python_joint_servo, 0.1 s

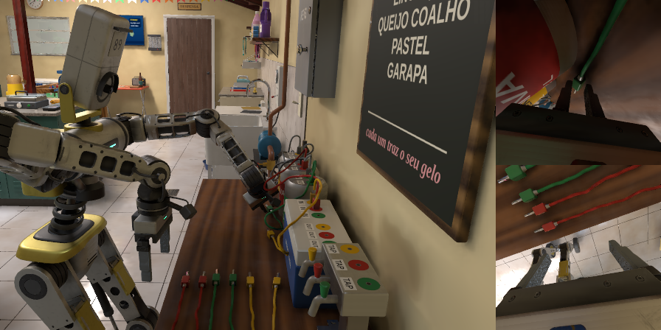R joints -29 121 24 126 108 -68 46, 344 -290 102, 0 0 -100, 0 -100 0, 110. L joints 98 18 -125 75 71 -88 2, 564 249 24, 23 65 -72, -78 -32 -54, 24. Torso joints 408. Base. Camera 619 -1019 553, -10 95 -28, 99 11 2
right.servo_j([-0.510, 2.119, 0.419, 2.194, 1.885, -1.180, 0.812])
right.gripper.move(0.110)
left.servo_j([1.703, 0.310, -2.177, 1.300, 1.238, -1.530, 0.039])
left.gripper.move(0.024)
torso.move(0.408)
base.move(0.000, 0.000, 0.000)

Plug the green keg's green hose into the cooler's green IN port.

right.servo_j([-0.512, 2.120, 0.421, 2.193, 1.886, -1.179, 0.812])
left.servo_j([1.695, 0.310, -2.155, 1.258, 1.318, -1.537, -0.073])
left.gripper.move(0.023)
